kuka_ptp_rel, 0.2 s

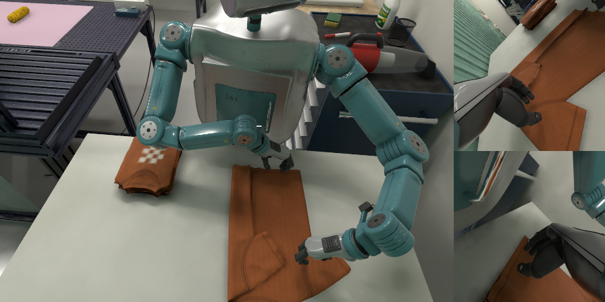R joints 65 4 -82 112 61 -66 -4, 265 146 44, -2 6 -100, -25 97 6, 30, tips 15 24 124, 21 69 125, 4 69 125. L joints 62 50 -46 83 91 -79 -55, 537 291 49, -2 8 -100, -24 97 8, 32, tips 15 -24 124, 21 -70 126, 4 -70 126. Torso joints 242. Base. Camera 814 117 751, -62 -16 -77, -27 96 1

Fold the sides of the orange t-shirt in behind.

R: PTP_REL {A1 0.62, A2 -3.15, A3 -0.36, A4 -2.25, A5 -0.53, A6 -1.04, A7 1.07}
R: GRIP(30.2)
L: PTP_REL {A1 -0.89, A2 1.62, A3 1.26, A4 -0.30, A5 1.71, A6 -0.16, A7 -2.08}
L: GRIP(31.8)
